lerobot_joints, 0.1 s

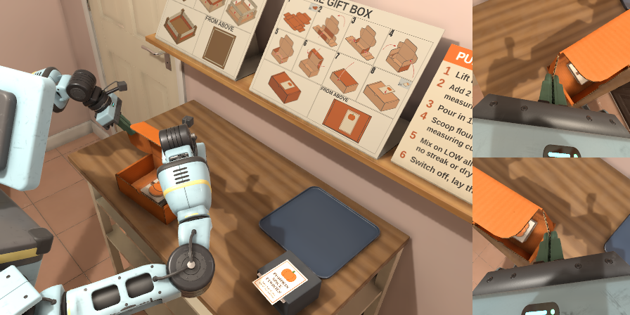R joints 121 34 -65 91 78 -84 10, 636 -133 1041, 44 31 -84, 68 -72 10, 2. L joints 135 37 -86 90 90 -71 10, 638 139 1041, 44 -31 -84, -69 -72 -10, 2. Torso joints 346. Base. Camera 31 -830 1815, 59 51 -63, 65 -76 0
{"right_j1.pos": 121.1, "right_j2.pos": 33.9, "right_j3.pos": -65.5, "right_j4.pos": 90.8, "right_j5.pos": 78.3, "right_j6.pos": -83.9, "right_j7.pos": 9.9, "right_grip.pos": 2, "left_j1.pos": 135.2, "left_j2.pos": 37.4, "left_j3.pos": -86.4, "left_j4.pos": 90.4, "left_j5.pos": 90.3, "left_j6.pos": -70.9, "left_j7.pos": 9.6, "left_grip.pos": 2, "t1.pos": 346.2, "forward.pos": 0.0, "left.pos": 0.0, "turn_left.pos": 0.0}

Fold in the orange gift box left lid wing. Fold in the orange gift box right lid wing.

{"right_j1.pos": 117.0, "right_j2.pos": 31.3, "right_j3.pos": -61.5, "right_j4.pos": 99.0, "right_j5.pos": 64.3, "right_j6.pos": -90.6, "right_j7.pos": 33.8, "right_grip.pos": 0, "left_j1.pos": 136.3, "left_j2.pos": 37.1, "left_j3.pos": -88.0, "left_j4.pos": 99.2, "left_j5.pos": 78.5, "left_j6.pos": -72.3, "left_j7.pos": 37.9, "left_grip.pos": 0, "t1.pos": 344.8, "forward.pos": 0.0, "left.pos": 0.0, "turn_left.pos": 0.0}
